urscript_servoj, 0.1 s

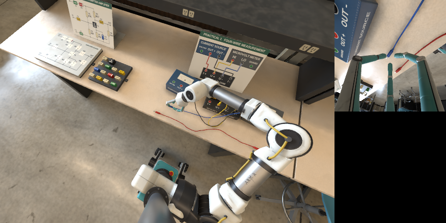R joints 132 14 -121 99 -48 47 58, 486 165 50, 0 38 -93, -100 -8 -4, 28, tips 0 -20 199, 18 10 199, -18 10 199. Torso joints 232. Base. Camera 162 23 848, 31 18 -93, 48 -88 0
servoj([2.3084, 0.2510, -2.1161, 1.7210, -0.8387, 0.8137, 1.0056])
rq_move(214)
set_thumb([0.000, -0.020, 0.199])
set_index([0.018, 0.010, 0.199])
set_middle([-0.018, 0.010, 0.199])
set_torso([0.232])
set_base([0.000, 0.000, 0.0000])

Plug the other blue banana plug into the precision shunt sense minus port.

servoj([2.3052, 0.2523, -2.1182, 1.7202, -0.8411, 0.8123, 1.0030])
set_middle([-0.017, 0.011, 0.199])
set_base([0.000, 0.000, -0.0001])
